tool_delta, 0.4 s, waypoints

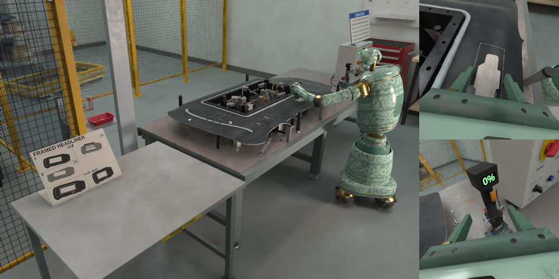R 1454 931 3457, -28 37 89, 95 0 30, 80. L 801 992 2840, 46 64 62, 73 12 -67, 68. Base. Camera 1872, 0 44 90, 100 0 0

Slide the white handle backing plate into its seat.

R500500500 L499500500500500500460
